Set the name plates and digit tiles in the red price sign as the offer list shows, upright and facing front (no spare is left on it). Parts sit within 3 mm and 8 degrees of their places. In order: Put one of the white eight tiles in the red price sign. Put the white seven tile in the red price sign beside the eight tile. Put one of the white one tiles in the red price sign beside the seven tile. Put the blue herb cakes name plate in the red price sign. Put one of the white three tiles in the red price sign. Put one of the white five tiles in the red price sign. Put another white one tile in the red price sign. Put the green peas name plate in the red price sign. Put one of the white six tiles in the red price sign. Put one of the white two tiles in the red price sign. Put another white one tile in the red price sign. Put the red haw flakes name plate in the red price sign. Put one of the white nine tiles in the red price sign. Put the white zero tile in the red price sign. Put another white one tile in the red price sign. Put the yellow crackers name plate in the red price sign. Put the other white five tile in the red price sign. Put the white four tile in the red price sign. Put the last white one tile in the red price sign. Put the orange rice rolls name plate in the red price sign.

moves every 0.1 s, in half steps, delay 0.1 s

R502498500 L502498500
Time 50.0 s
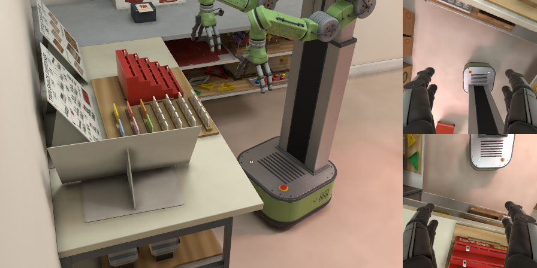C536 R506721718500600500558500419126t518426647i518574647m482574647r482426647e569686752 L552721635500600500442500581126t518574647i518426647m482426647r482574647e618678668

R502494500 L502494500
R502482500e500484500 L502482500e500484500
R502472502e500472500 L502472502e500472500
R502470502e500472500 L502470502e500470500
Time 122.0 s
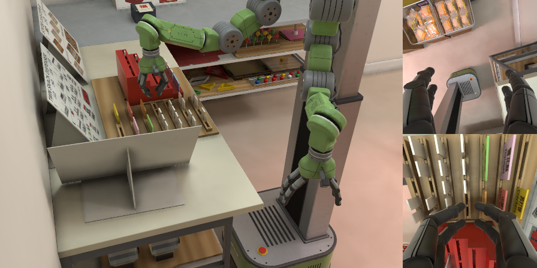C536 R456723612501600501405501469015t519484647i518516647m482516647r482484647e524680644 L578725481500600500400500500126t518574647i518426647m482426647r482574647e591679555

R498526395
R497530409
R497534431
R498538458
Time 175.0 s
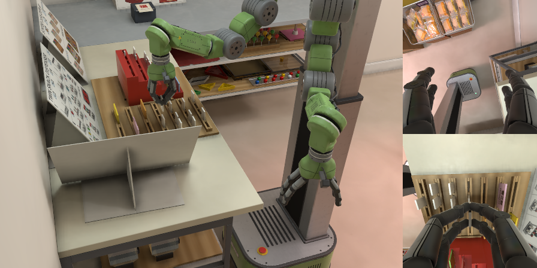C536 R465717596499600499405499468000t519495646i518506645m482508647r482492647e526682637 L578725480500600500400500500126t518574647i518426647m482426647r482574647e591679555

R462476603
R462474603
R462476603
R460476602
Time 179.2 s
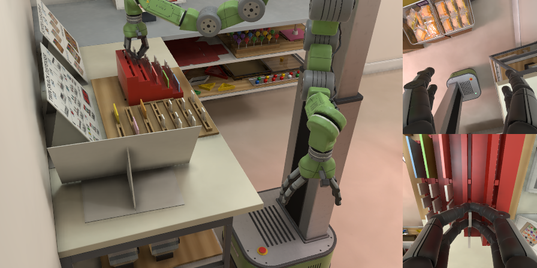C536 R435716674500600500406500465000t519495646i518506645m482508647r482492647e509674666 L578725481500600500400500500126t518574647i518426647m482426647r482574647e591679555

Rt500490501i500510501m500509500r500492500
Ri500510501m500509500r500492500
Ri500505501m500504501r500496501
Ri500501500m500501500r500499500
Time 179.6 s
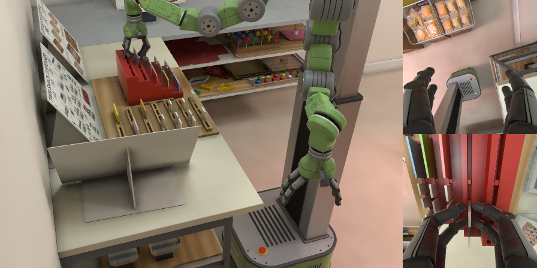C536 R435716674500600500406500465014t519485646i518515646m482515646r482485646e509674666 L578725481500600500400500500126t518574647i518426647m482426647r482574647e591679555

hold
R504490500
R504480498
R507470491
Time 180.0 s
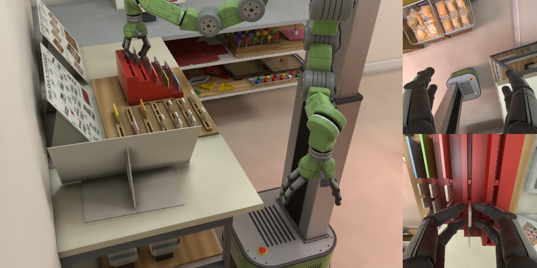C536 R435715674500600500406500465016t519484646i518516646m482516647r482484647e509674666 L578725481500600500400500500126t518574647i518426647m482426647r482574647e591679555

R511466475
R521474452
R531484427
R539498409
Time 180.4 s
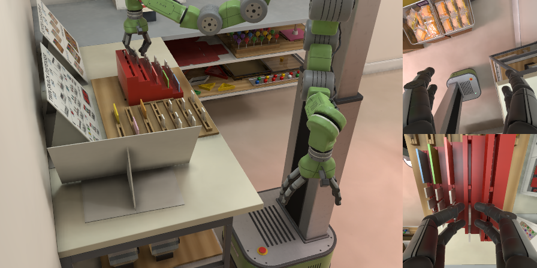C536 R437709669499600500406499465016t519484646i518516646m482516647r482484647e510672664 L578725481500600500400500500126t518574647i518426647m482426647r482574647e591679555

R542506402500502498500
R544514398
R544514398
R542516400
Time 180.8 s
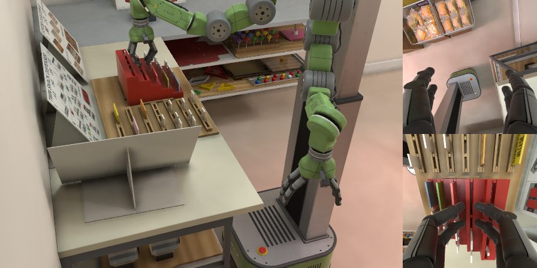C536 R444710652500600501406500466016t519484646i518516646m482516647r482484647e517675656 L578725481500600500400500500126t518574647i518426647m482426647r482574647e591679555

R542518400
R542526402498502500500
R542532404
R539538407
